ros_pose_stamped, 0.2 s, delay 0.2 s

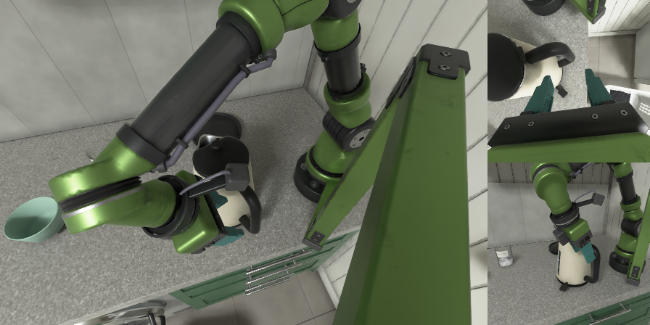R 124 315 192, -20 -45 -87, -84 54 -9, 55. Camera 18 434 540, 32 -54 -78, -86 -50 0
pose: {position: {x: 0.1239, y: 0.3146, z: 0.1925}, orientation: {x: 0.454, y: -0.854, z: 0.156, w: 0.200}}
gripper: {position: 0.0550}

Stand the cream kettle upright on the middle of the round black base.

pose: {position: {x: 0.1080, y: 0.3133, z: 0.1756}, orientation: {x: 0.470, y: -0.842, z: 0.156, w: 0.214}}
